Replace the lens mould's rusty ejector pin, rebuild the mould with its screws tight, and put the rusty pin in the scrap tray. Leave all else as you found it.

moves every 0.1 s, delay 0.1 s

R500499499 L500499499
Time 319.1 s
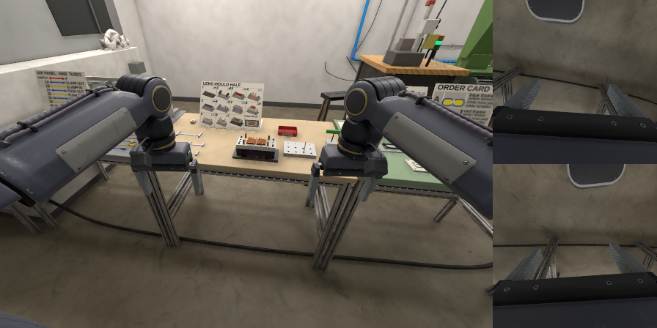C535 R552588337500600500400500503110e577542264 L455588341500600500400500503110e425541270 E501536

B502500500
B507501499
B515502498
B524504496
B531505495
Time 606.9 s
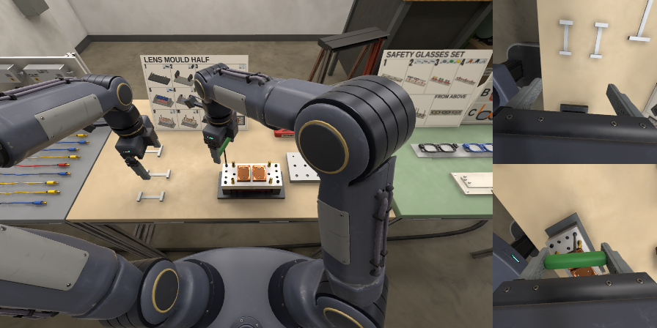C554 R481625351500600500539500592083e527542292 L429623339500600500500500600106e420537266 E500555

R501498499
R501495499500497500500
R501495499500477500500
R501497498500454500500
R501499499500442500500
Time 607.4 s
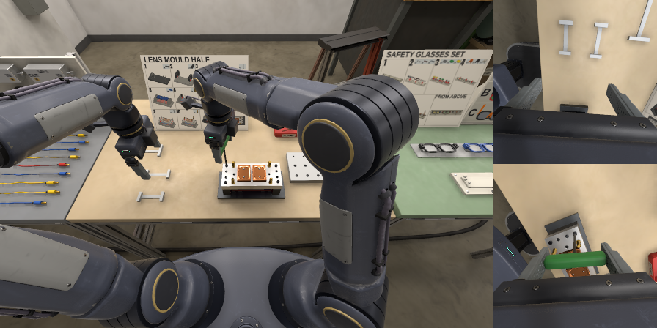C554 R482624351500600500508500600083e529542293 L429623339500600500500500600106e420537266 E500555

R501499499500438500500
R501499499500439500500
R501499498500439500500
R502499499500438500500
R502499499500439500500
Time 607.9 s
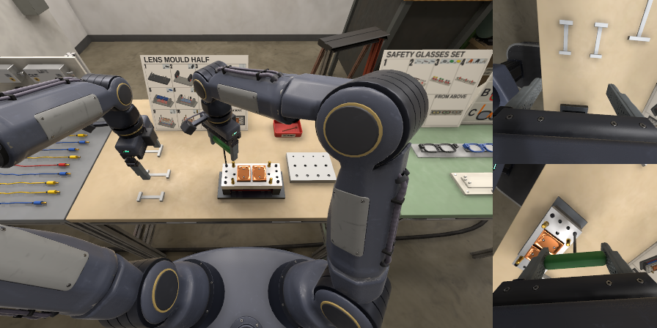C554 R481624350500600500415500553083e536543298 L429623339500600500500500600106e420537266 E500555

R502500499500439500500
R501500499500439500500
R501500499500439500500
R501499499500438500500e513507514
R501499499500439500500
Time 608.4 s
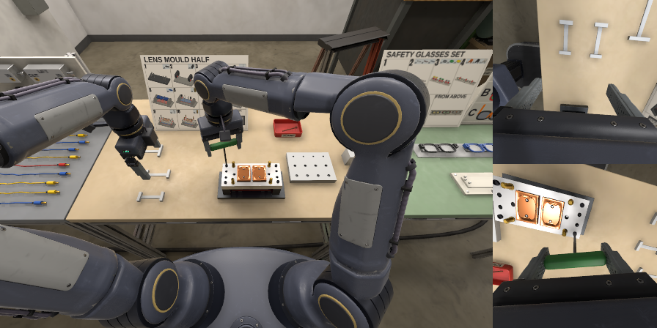C554 R482624350500600500414500449083e542546304 L429623339500600500500500600106e420537266 E500555

R501499499500438500500
R501500499500438500500
R501500500500438500500
R501500500500439500500
R501499499501439500500
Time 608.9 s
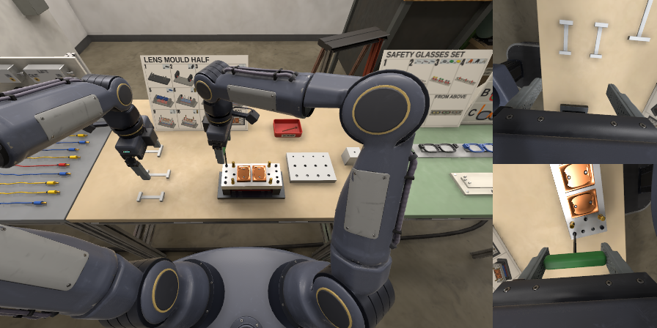C554 R482624351500600500497500400083e546549309 L429623339500600500500500600106e420537266 E500555

R501499499501439500500
R501499499500438500500
R500500499500439500500
R500499499500439500500
R500499499500438500500e508514514
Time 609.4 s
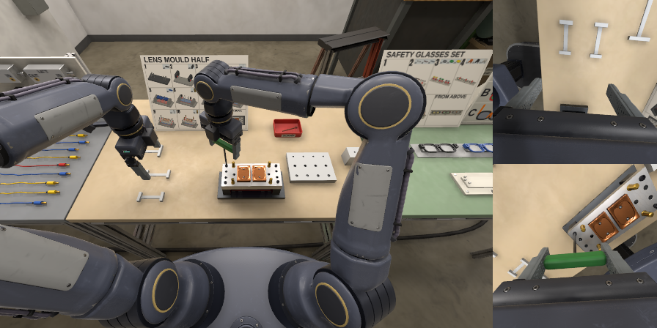C554 R482624351500600500587500451083e550553314 L429623339500600500500500600106e420537266 E500555

R500499499500443500500
R501500499500463500500
R501501499500485500500
R501502499
R501503499
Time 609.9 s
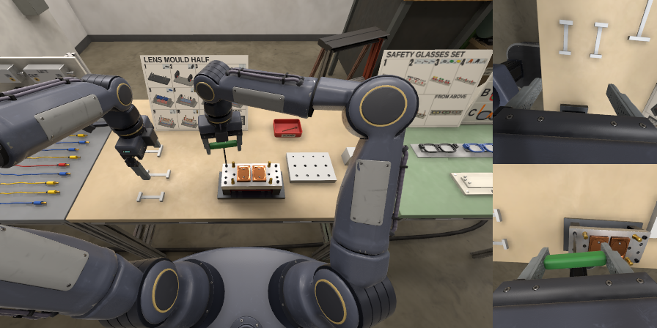C554 R482624351500600500599500516083e553558319 L429623339500600500500500600106e420537266 E500555

R501503499
R501502499500504500500
R501502499500524500500
R501502499500547500500
R501502499500559500500
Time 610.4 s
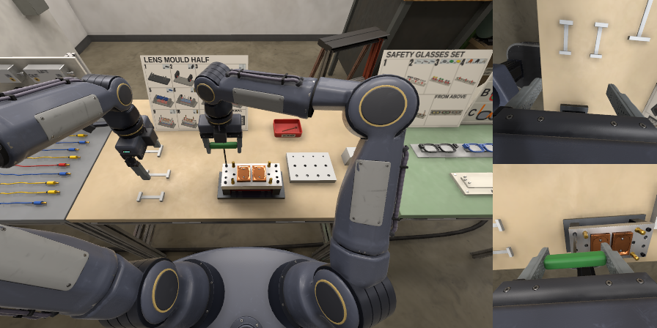C554 R482625351500600500599500484083e552556317 L429623339500600500500500600106e419537266 E500555

R501502499500562500500
R501502499500562500500
R501502499500563500500
R501502499500562499500
R501502499500563499500
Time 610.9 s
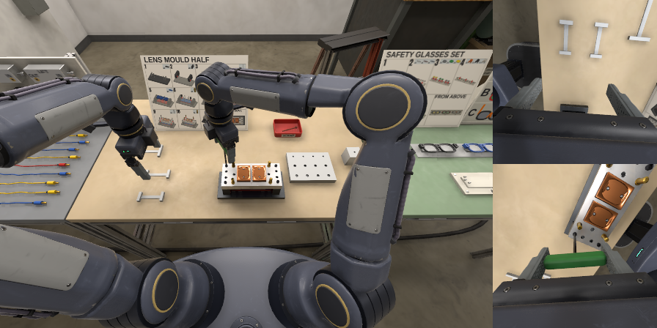C554 R482625351499600500540500409083e549552312 L429623339500600500500500600106e419537266 E500555

R501502498500562499500
R501502498501562500500e492494491
R501502498501562500500
R501502499500562500500
R501502499499562500500
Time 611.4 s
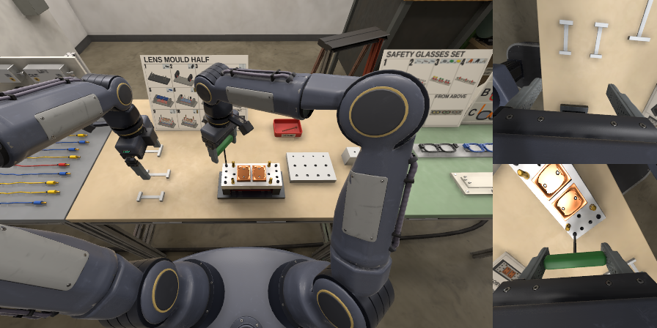C554 R482625351499600500429500429083e543547306 L429623339500600500500500600106e419537266 E500555

R501502499500563500500
R501502498500563500500
R501502498500562500500
R501502499500563500500
R501502499500562500500
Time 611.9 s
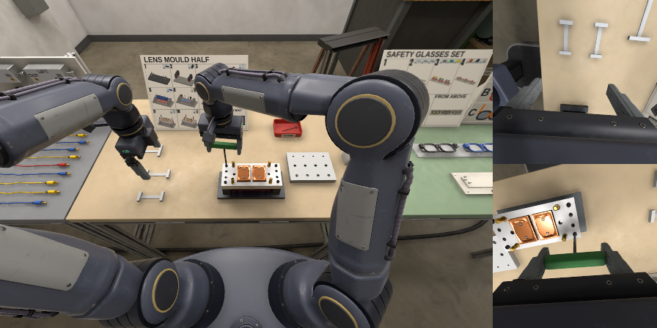C554 R482625351500600500405499531083e537544300 L429623339500600500500500600106e420537266 E500555

R501502499500563500500
R500502499500562500500
R500502499500562500500
R500502499500563500500
R501502499500564500500
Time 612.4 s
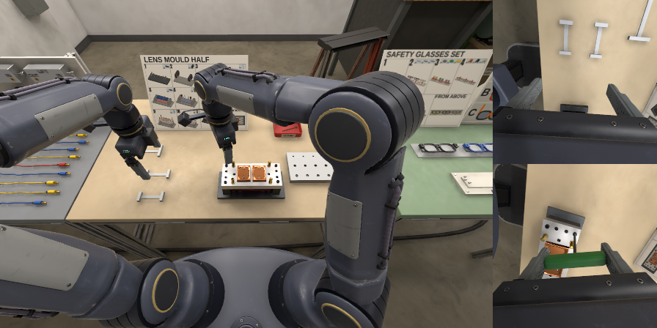C554 R481625351500600500484500599083e530542294 L429623339500600500500500600106e419537266 E500555

R501502499500559500500
R501502499500539500500
R501502499500518500500
hold
hold
